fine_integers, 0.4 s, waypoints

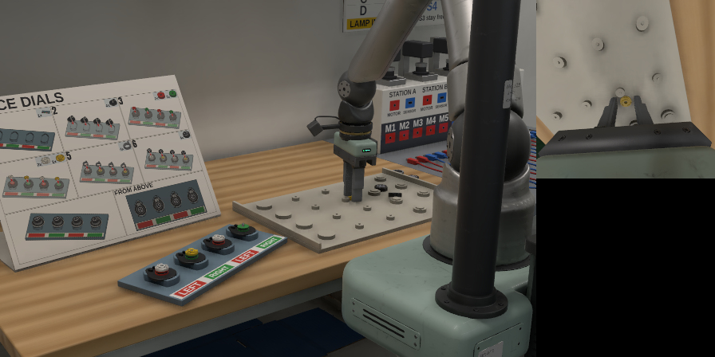R 477 -147 22, 0 0 -100, 95 -31 0, 30. Base. Camera -608 863 507, 77 -56 -29, -59 -81 0
47746,-14713,2170,-25403,-18474,-79,2964,0,0,0

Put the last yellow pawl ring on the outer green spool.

47745,-14747,2148,-25406,-18472,-80,1064,5,1,-3
